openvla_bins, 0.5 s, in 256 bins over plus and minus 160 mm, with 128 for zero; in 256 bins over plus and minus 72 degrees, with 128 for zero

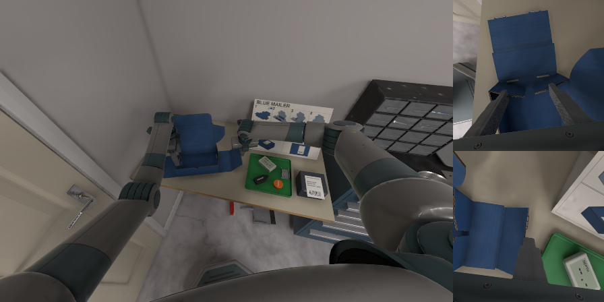R 90 15 944, 1 42 91, 99 -11 4, 0. L -266 33 903, 0 63 77, -11 -77 63, 82. Base. Head -12 50. Camera 795, 0 -64 -77

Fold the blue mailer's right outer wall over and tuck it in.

82 127 119 128 128 128 0 128 128 128 128 128 128 164 128 128 128 128 128
